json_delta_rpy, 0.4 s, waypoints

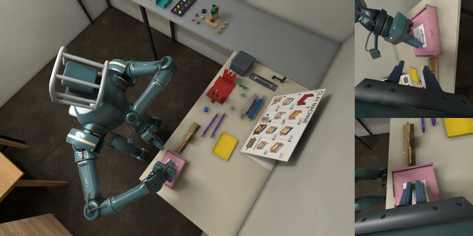R 480 -156 923, 9 56 -82, 99 -12 3, 10. L 410 -95 1021, 74 -26 -62, -44 52 -74, 50. Base. Camera 605 -221 1949, -17 29 -94, 93 35 -6

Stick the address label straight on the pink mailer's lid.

{"right": {"position": {"x": -6.9, "y": -5.9, "z": 19.6}, "rotation": {"roll": -0.1, "pitch": 0.5, "yaw": 0.0}, "grip": 0.46}, "left": {"position": {"x": 0.6, "y": 0.1, "z": -0.5}, "rotation": {"roll": 0.1, "pitch": 0.1, "yaw": 0.0}}}
